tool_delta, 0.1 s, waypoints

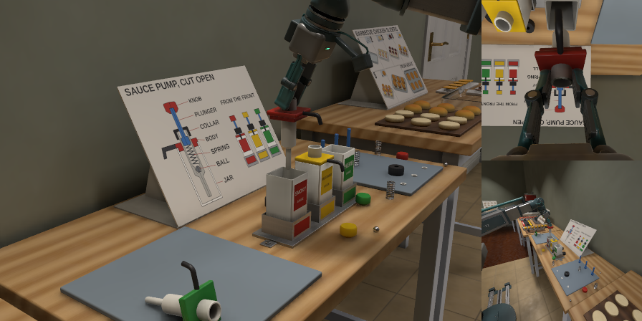R 84 164 906, -34 91 26, -56 2 -83, 26. Base. Camera 425, 0 29 96, 100 1 0

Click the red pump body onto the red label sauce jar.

R528499563500499500474 B500499500
